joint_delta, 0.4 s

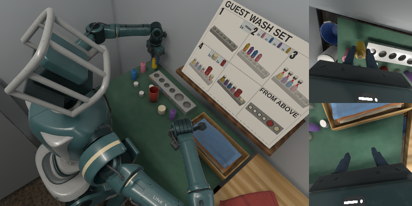R joints 116 78 -110 139 -91 85 -119, 327 -275 132, 17 0 -99, 0 -100 0, 64. L joints 90 33 -91 64 91 -88 30, 590 240 91, 0 -1 -100, -1 -100 1, 30. Torso joints 282. Base. Camera -4 -470 939, 38 44 -81, 79 -61 4

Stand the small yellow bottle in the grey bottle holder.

L501495507555497494560495 B500500500
